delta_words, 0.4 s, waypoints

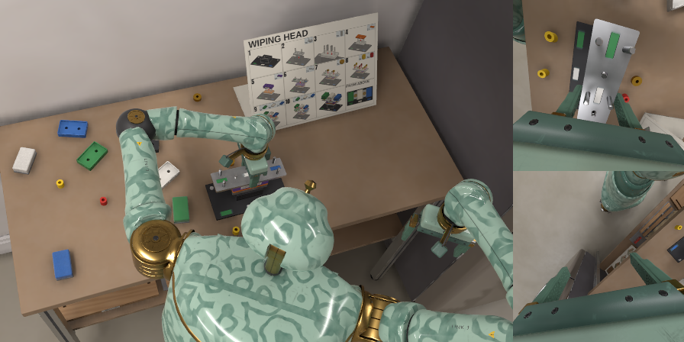R 508 1198 528, 0 100 0, -95 0 30, 110. L 112 1410 808, -1 100 0, -32 0 95, 58. Base. Camera 1506, 8 86 50, 100 -9 0

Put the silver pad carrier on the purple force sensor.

R right 0 L left 1 down 4 near 2 tipright 1 close 10 B500500499
